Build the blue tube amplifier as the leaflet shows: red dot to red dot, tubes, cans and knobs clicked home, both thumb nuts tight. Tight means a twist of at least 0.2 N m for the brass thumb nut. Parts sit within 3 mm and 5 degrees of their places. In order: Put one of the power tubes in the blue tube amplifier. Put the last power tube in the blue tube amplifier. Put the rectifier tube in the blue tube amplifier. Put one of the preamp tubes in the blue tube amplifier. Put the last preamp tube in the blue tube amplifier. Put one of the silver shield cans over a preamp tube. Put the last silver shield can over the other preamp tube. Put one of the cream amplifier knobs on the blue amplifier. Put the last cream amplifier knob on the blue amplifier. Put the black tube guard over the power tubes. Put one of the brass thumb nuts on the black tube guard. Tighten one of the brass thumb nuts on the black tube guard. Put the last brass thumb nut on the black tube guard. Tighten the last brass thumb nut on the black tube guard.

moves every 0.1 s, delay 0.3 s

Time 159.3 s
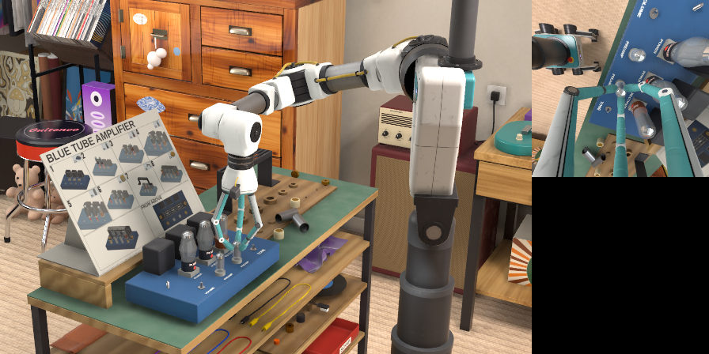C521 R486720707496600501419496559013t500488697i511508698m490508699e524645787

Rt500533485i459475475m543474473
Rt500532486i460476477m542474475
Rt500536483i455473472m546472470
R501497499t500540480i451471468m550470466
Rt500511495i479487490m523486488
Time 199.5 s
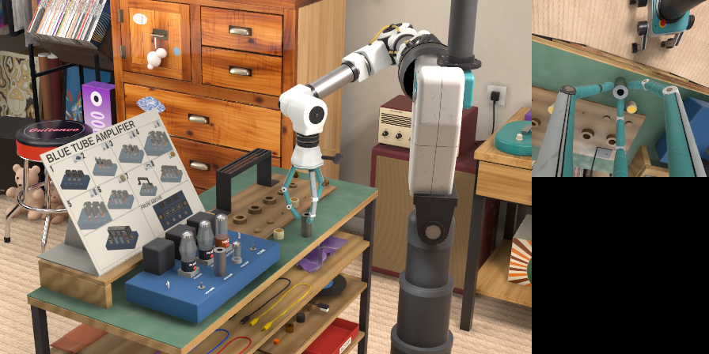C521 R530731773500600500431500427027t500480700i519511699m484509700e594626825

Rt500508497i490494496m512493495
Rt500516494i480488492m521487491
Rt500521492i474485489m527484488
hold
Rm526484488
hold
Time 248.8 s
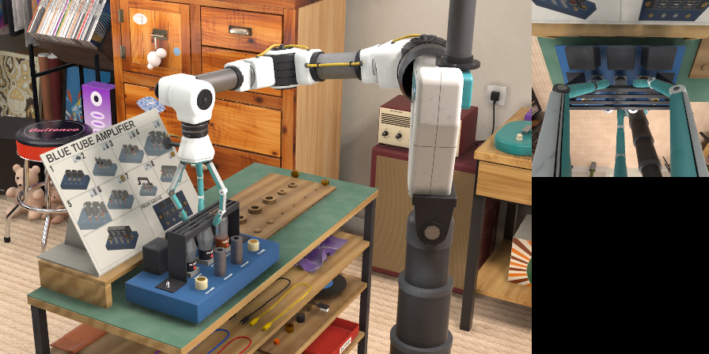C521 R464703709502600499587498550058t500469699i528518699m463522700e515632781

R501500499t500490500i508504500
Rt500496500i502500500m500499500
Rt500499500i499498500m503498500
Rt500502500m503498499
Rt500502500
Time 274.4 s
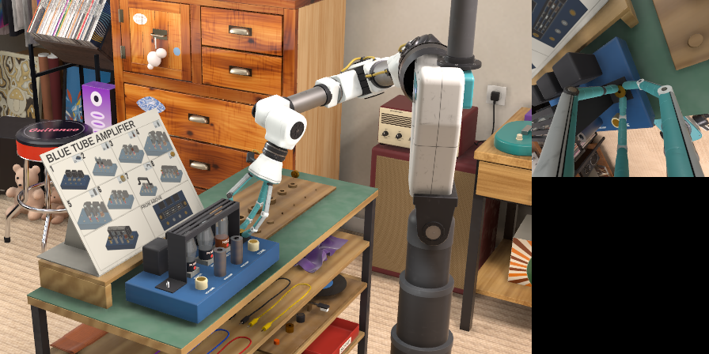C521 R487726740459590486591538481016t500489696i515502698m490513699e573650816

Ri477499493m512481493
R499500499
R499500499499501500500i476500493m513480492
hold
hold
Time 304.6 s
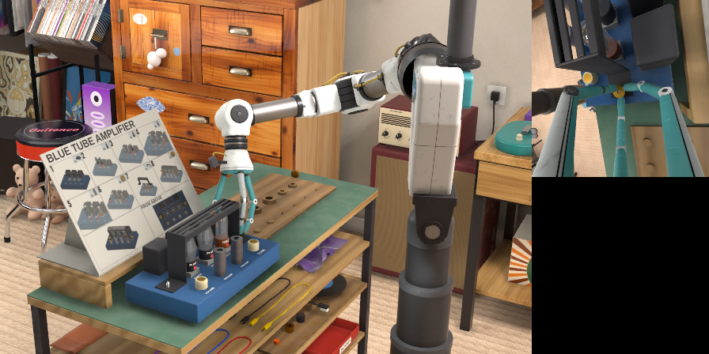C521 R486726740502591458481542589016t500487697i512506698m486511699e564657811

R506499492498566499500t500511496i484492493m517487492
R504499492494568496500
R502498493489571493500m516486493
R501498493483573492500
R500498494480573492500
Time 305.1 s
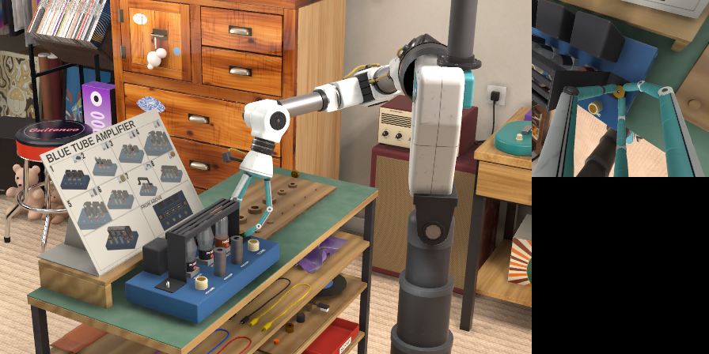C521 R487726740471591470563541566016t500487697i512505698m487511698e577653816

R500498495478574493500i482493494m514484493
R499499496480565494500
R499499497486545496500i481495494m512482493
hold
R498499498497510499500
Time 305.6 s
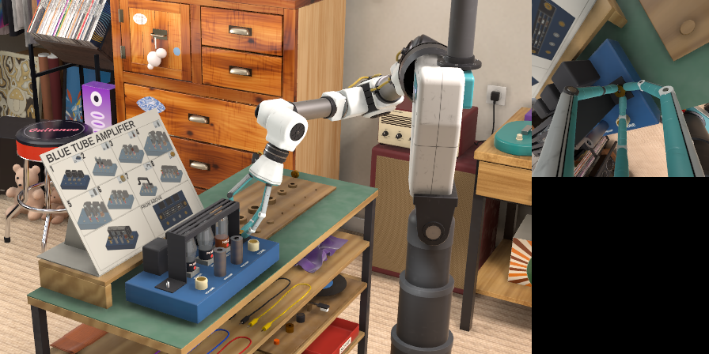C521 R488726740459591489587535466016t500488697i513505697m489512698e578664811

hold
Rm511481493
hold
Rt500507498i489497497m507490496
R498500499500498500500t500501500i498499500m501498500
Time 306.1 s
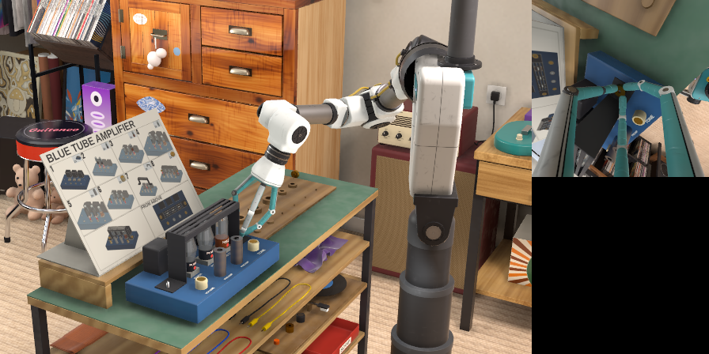C521 R488726740459591493574529439016t500488697i513505697m489512698e578667809

R498500499501497500500t500499500i501500500m500501500
R498500499501497500500t500498500i501501500m499501500
R498501499503489501500t500497500i501501500m498500500
R498501500509469503500t500496501i501501500m497500500
R499500501516449504500t500495501i501501500m497501500
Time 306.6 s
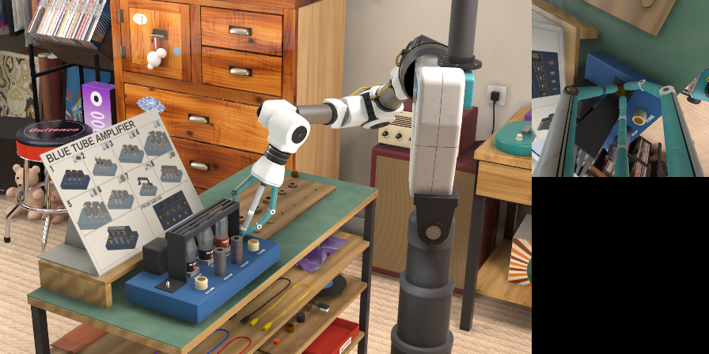C521 R488726739459591493574529439018t500488697i515506698m489513699e578666809

R499500502520435506500
R498500503520429508500
R498500503518427509500t500501500
R498499504514428508500e501473512
R498498504508432506500m499501500e496479508
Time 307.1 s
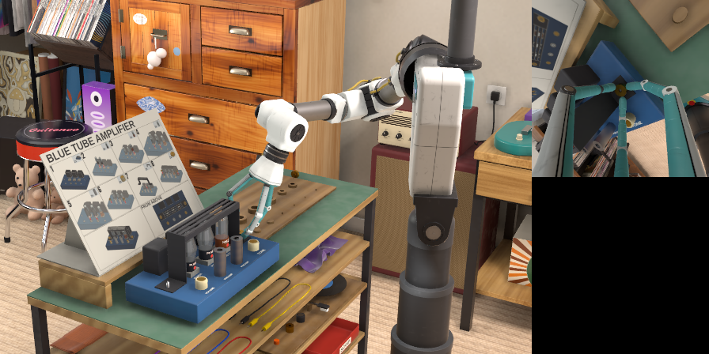C521 R487726739460591487591537481026t500482697i517510698m485514699e578661812

R496499504503434504500
R494499504501434502500
R493499503499432501500
R493499501500430504500m500503501
R495499498500428511500
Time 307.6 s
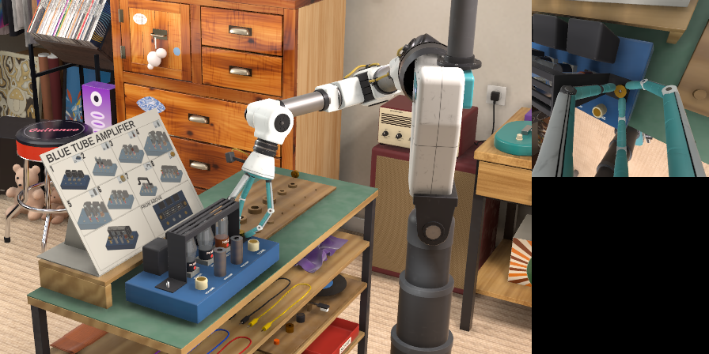C521 R487726740476591467555541573025t500483697i518508698m485512698e575652816

R497498497499427518500m500501500
R499498497498426522500
R499498498498438519500
R499499499498459513500
R500499499m501500500
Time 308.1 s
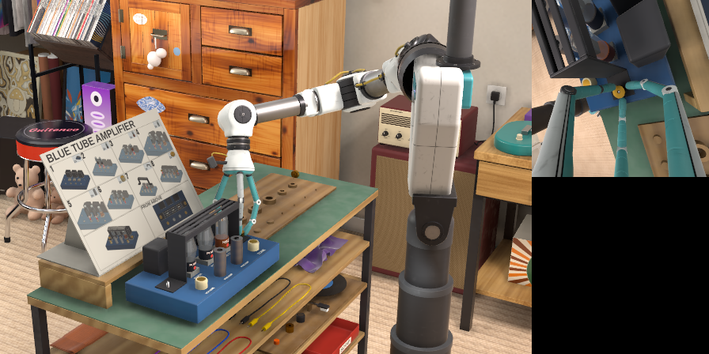C521 R486726740504590458467541585026t500483697i518508698m484515699e562656810

Rm501500500
hold
hold
hold
R501499498501501500500t500500502i499501502m501495501
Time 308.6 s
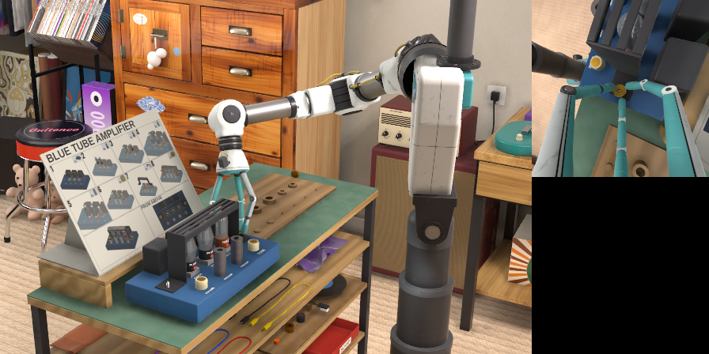C521 R486726740510590459428535560025t500483697i517508698m484514698e559657809

R501499498501502499500
R501499498501503499500t500501502i498500502
R501500498500507498500t500499500i499500500m501499500
R502500499501525492500t500504499i494497498m507497498
R503500499502545486500t500506498i492496497m510495497
R503499499502561481500t500507498i492496497
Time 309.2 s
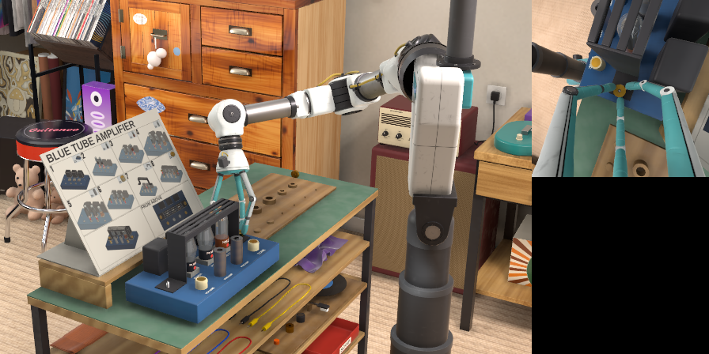C521 R486726740510591459429535561024t500483699i516509700m483510700e559657809

R504499499501569481500m508494497
R506499498500572486500t500505499i491496497m508493497
R507499497499572492500
R508499495499570497500t500504499i492497498m509492497
R508499493499567499500t500505498i490496497m510491496e534501508
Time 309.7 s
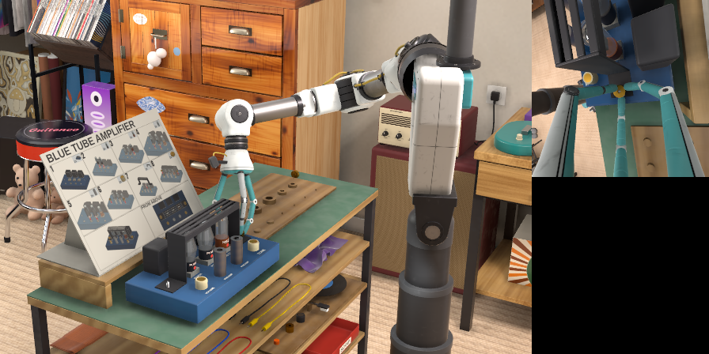C521 R486726740502591458480542589017t500487698i513506698m486511699e564656811

R506499492498566499500t500506498i489495496m511490495e525511500
R504499492494568496500t500507498i487494496m512489495
R502499493489571493500t500508498i485494495m512488495
R501499494484573492500t500509497i483493494m513487494
R500499494480574492500t500510496i482493493m514486493
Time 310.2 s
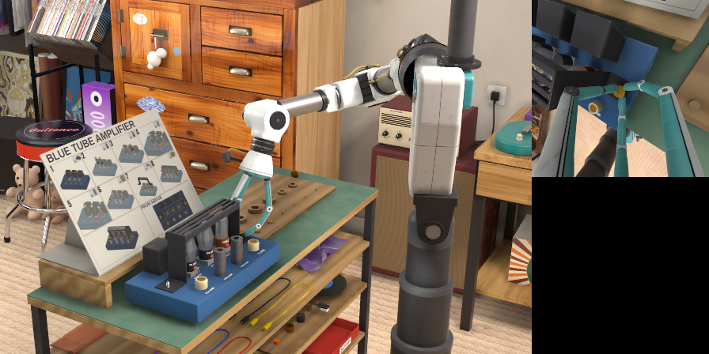C521 R487726740471591470563541566016t500488697i513505698m488511699e577654816

R499499495479574493500t500511496i480492492m515484492
R499499495480566494500
R499499496486545496500
Ri481493493m513483492
R498500498
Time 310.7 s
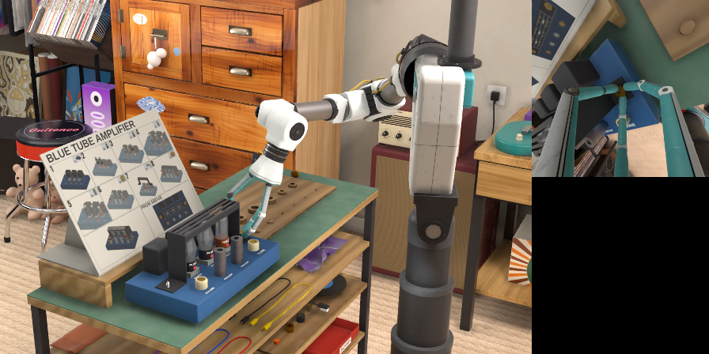C521 R488726740459591489587535466015t500488697i513505698m489512699e579666810

R498500499499503500500
Ri480494493m512482493
hold
hold
R498500499500499500500t500507498i488497497m508490496
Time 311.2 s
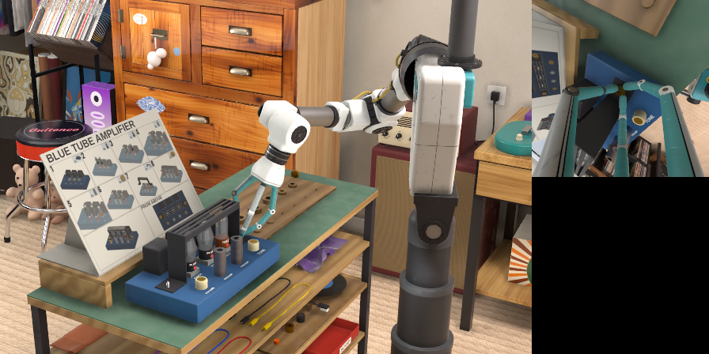C521 R488726740459591493574529439015t500488697i514505697m490512698e579669808

R497500499500498500500t500501500i498499500m501498500
R497500499501497500500t500499500i501500500m499500500
R498500499502494500500t500498500i501501500m499500500
R498501500507478501500t500497500i501501499m498500499
R498501501512459503500t500496501i501501500m497500500
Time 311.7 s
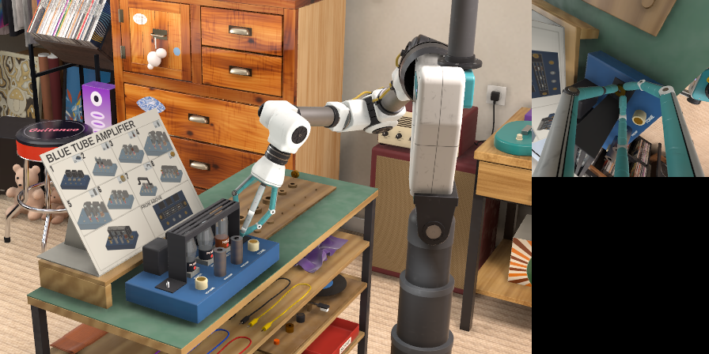C521 R488726740458591493574529439017t500488697i515505698m489513699e579669808

R499500502517445505500t500494501i502501500m496502500
R499500502518438506500
R500499501519435507500t500497500
R499499501517435508500t500498500i500501500m497499500
R499499502512435508500t500497501i501502501m497498500e499473513
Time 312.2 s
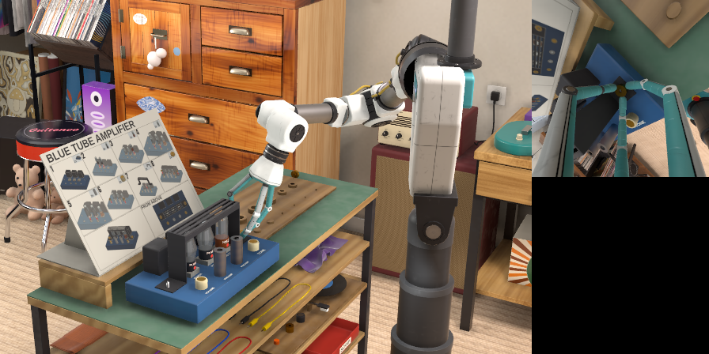C521 R487726740460591487591537480026t500483698i518508698m486514699e579662812

R497499504506436505500t500498501m496498501
R495499505502435503500
R494499504500435501500m498502501
R494499502500433502500
R494498500500433505500m499504501
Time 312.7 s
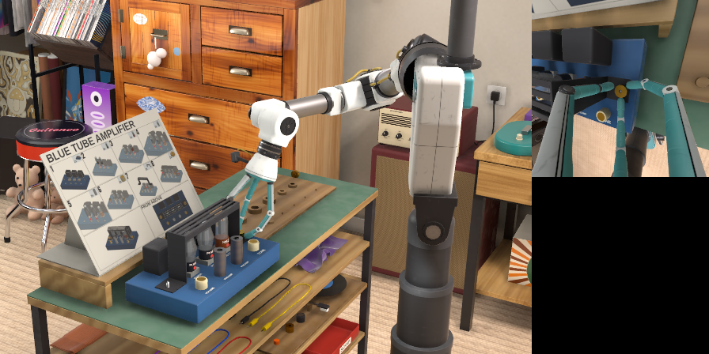C521 R487726740471591471567541562030t500479699i520509699m481511699e577654816

R496498499500446505500
R498498498499466504500m500505500
Rt500499500i500501500m500500499
Rm500498500
Rt500498500i500502500
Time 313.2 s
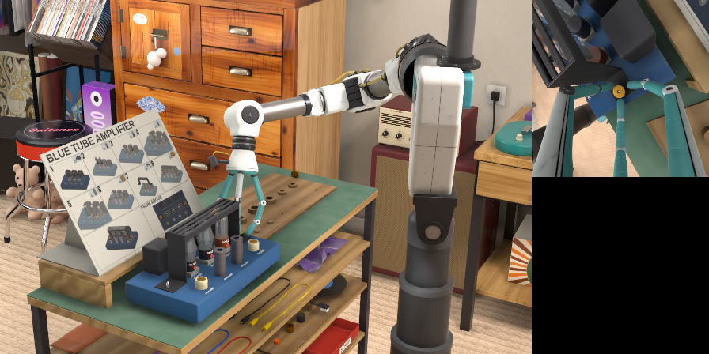C521 R486726740498591458496542591032t500479699i520510699m480513700e566657811

R501499499i501501501
Rt500500501i500501501m501499500
Rt500506501i495497501m505497500
R501499499501501500500t500510501i495498500
R501499499501502499500t500506500i495497500m505497500
Rt500502499i497499499m503498499
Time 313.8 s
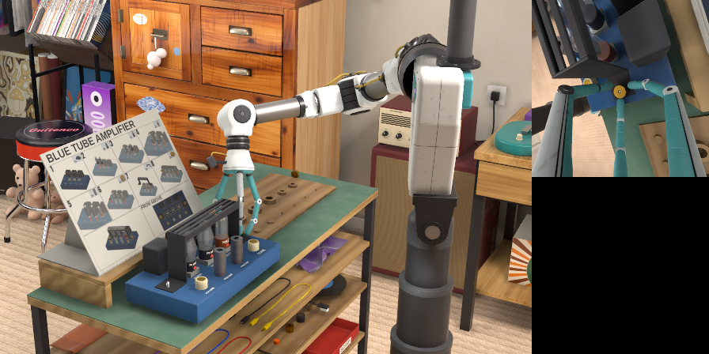C521 R486726740501590457488542590034t500477699i520511700m480512700e565657811

R501499499500503499500t500507497i491494497m510494496
R501499499500503500500
R502499499500519499500t500507498i491495497m510494496
R504499498500540497500t500506499i490495497m511494497
R506499497500557497500t500507498i489495496m512493496
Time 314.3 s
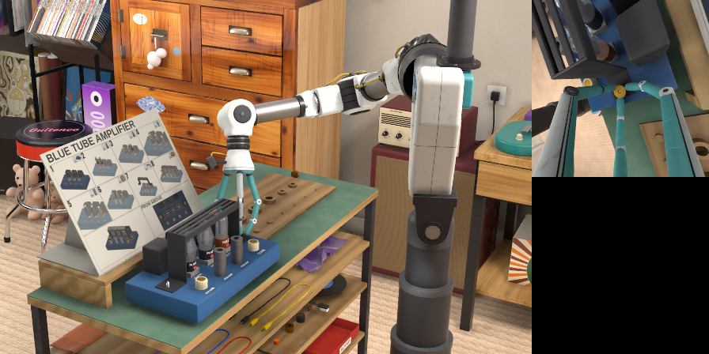C521 R486726740501591458491542590019t500486699i514507699m484509699e565657811

R508499495499565498500t500507498i488494496m514491496e537490514
R507499493499567499500t500508497i487494495m515491495e535506505
R506499493497568498500t500509497i485493494m516490494e531528492
R504499493496562498500t500510496i483493493m516489493e522534487
R502499495496543498500t500510497i480492493m517486493e513526489
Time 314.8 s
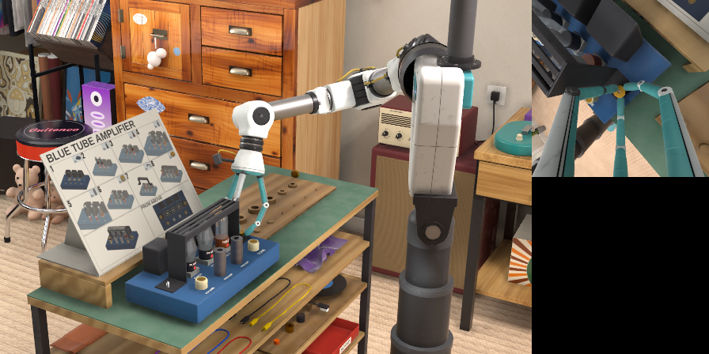C521 R487726740479591464545541579016t500488698i513506699m485510699e576655815

R500499497498524499500t500511496i478492491m517485492
Rt500512496i476491491m518484492
Rt500513495i475491490m519483491
Rt500514495i474490489m521482490
Rt500515494i473489488m523482489
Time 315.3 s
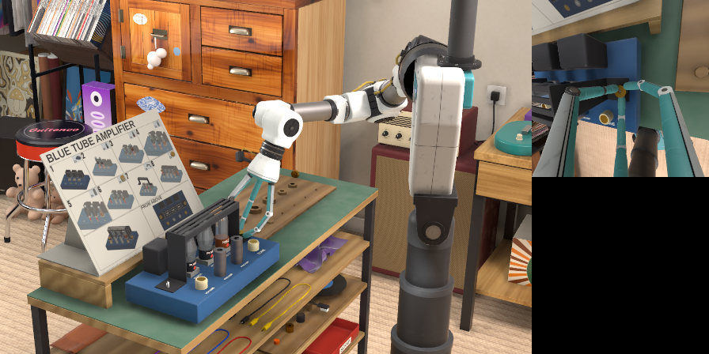C521 R487726740463591480584542535016t500489698i514505699m487511699e581664811

Rt500509497i483493494m514489494
R500499498500499500500t500502499i497499499m502498499
R500499498500498500500t500499500i501500500m499500500
Rt500498500i501501500m499500500
R500499499501498500500t500497500i501501500m498500500
R500499499501498500500t500496500i501501500m498501500
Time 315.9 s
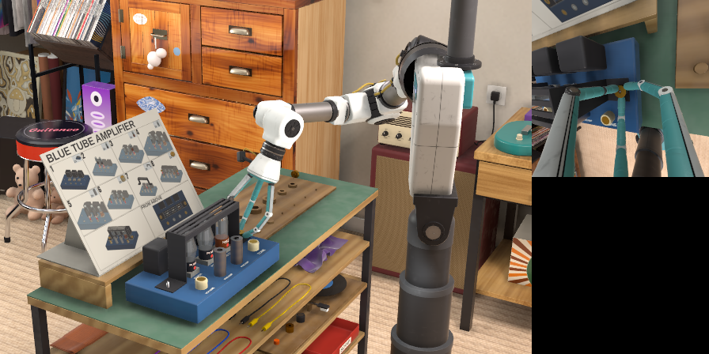C521 R487726740463591480584542534018t500489697i515506699m485512699e581664811

R500499499501498500500t500491501i505503500m495502500
Rt500492502i504504500m495501500
R501499499501490501500t500494501m497500500
R500500501502472501500t500497501m498499500e500483509
R498499503503453502500
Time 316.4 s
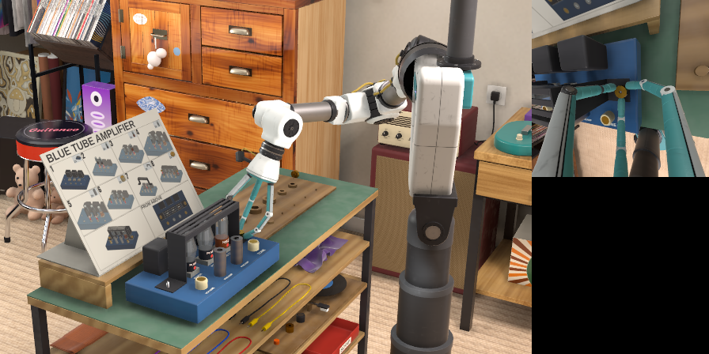C521 R487726740463591480583542536031t500480698i520510699m481513699e581664811

R495499504502441502500
R494499504500436502500
R493499502500432503500i501500501
R493499500500430504500m500502501
R496499498500444505500
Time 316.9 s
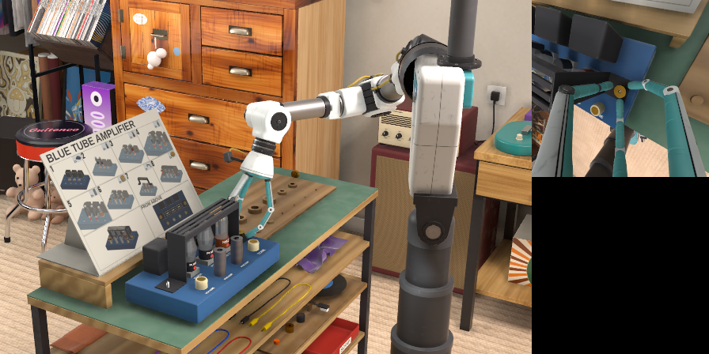C521 R487726740475591467556541572033t500477699i519512699m479511699e579660813

hold
R501498498500484502500m501499500
Ri502502501
R501499499500498500500
R500499499
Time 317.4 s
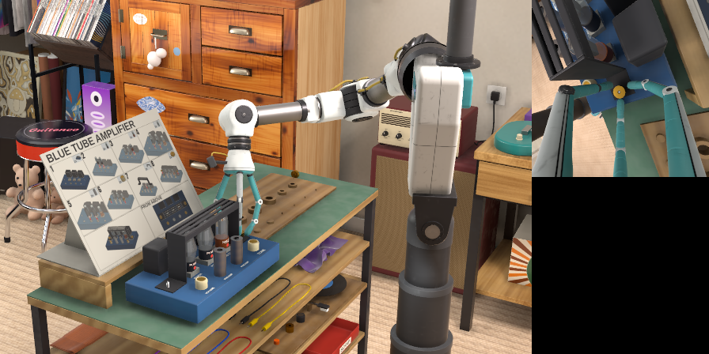C521 R486726740500591458491542590034t500477699i520511699m479513700e567662809

hold
Rt500501500i499500500m502499500
R500499499500501500500t500507500i495497500m505497500
R500500499500502500500t500504500
R501500499500503500500t500504500i495497500m505497500
R501499499500503500500t500504500i495497499m501499499
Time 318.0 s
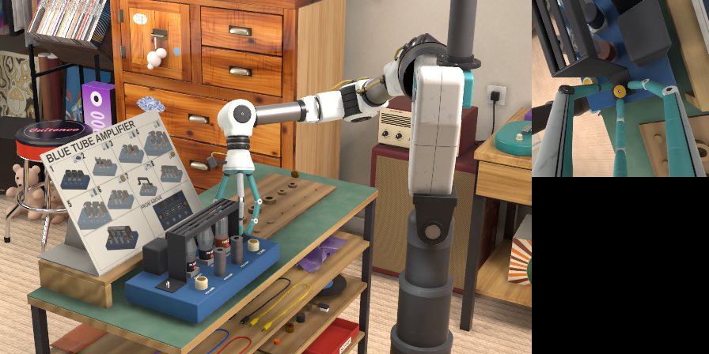C521 R486726740501591458488542590032t500478699i520511700m481511700e566662809

R501499498500503500500t500508498i490494496m511494496
R501499498500504499500t500511496i486492494m516491494
R503500498500520498500t500505498i493496497m511494497
R505500498499542497500m509495497
R507500496499560497500t500502500i493497498m509494497e541496514
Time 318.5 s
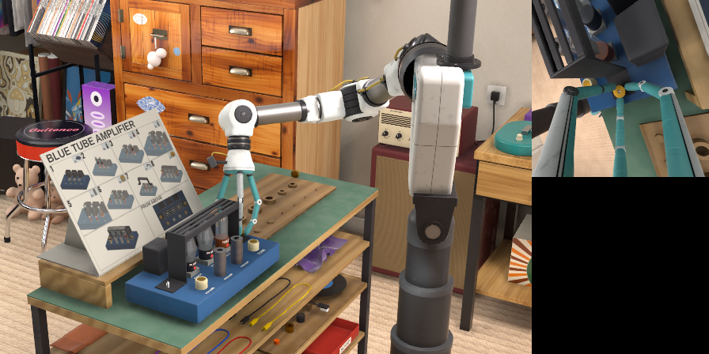C521 R486726740500591458491542590021t500484699i514508699m483510700e567662809

R508500494499569498500t500504499i491496497m510493496e545510505
R507500493498571498500t500505498i490496496m511492496e540521496
R505499492497572497500t500506498i489495496m512491496e529525491
R503499493496559498500t500507498i487494495m513490495e518521490
R501499495497538499500t500508498i485493495m513489495
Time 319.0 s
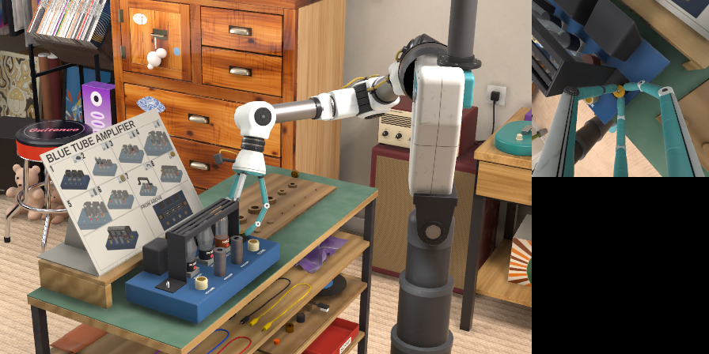C521 R487726740478591465547542578017t500487698i513506698m486510699e580663812

R499499496498519500500t500509497i484493494m514487494
Rt500509497i482492493m516486493
Rt500510496i481491492m517485492
Rt500511496i480490492m519484492
Rt500512496
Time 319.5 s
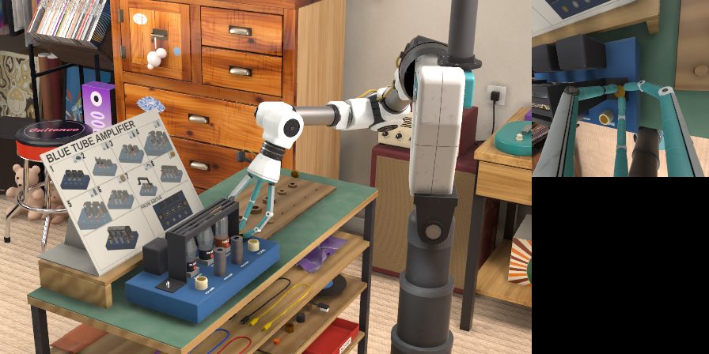C521 R487726740463591480584542535016t500488698i513506698m487511699e584668809

Rt500506498i491495497m509492497
R499499498500499500500t500499500i500500501m499500500
Ri501501500m499500500
R499499498501498501500t500498500i501501500m499501500
R499500498t500497500i501500499m499500499
R499500498501498501500t500495501i502501500m497501500
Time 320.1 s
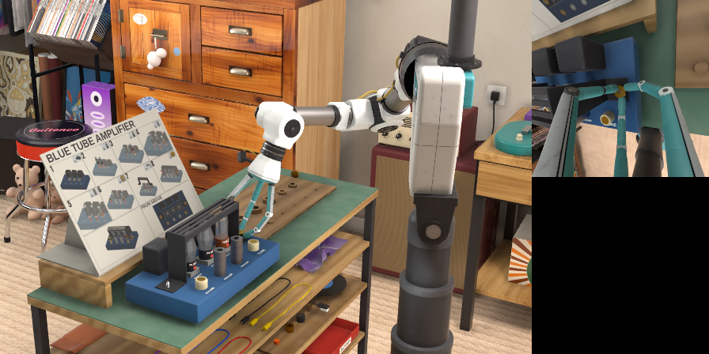C521 R487726740463591480584542533018t500488697i514507699m486512699e584669809

Ri503501500m496501500
R500499499500498500500t500497500i503501500m495501501
R500500500501485501500
R499500502503464502500m496501501
R497500503503446502500m497502501
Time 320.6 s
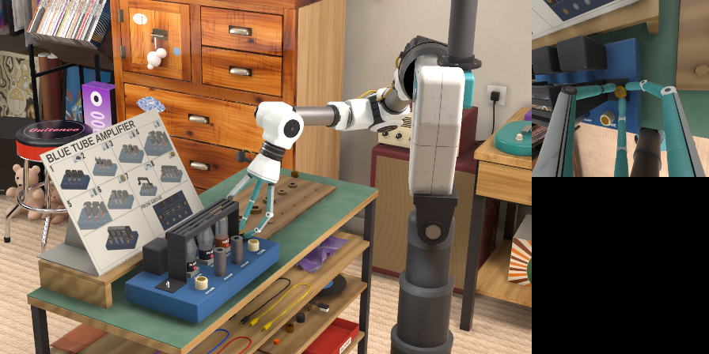C521 R487726740462590480583542536025t500483698i517509698m485514698e583669809

R495499504502436502500i499500500m497503501
R494499504501431502500
R494499502500428504500m499505501
R495499500500435505500m500506501
R497499499500455504500m500507501
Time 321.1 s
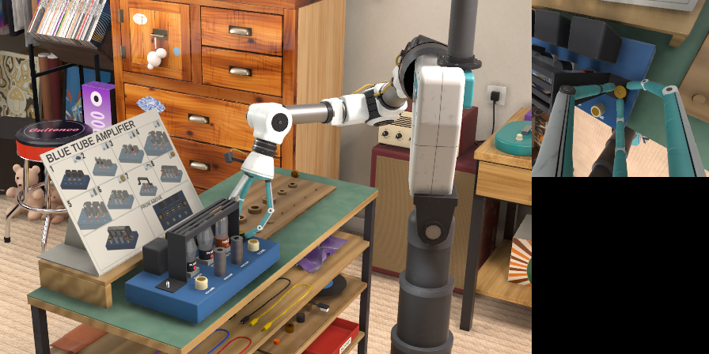C521 R487726740477591465550541576028t500482697i518510698m481511698e578664810

R499498498500476503500i501500500
Rm501503500
R501499499
Rm501501500
hold
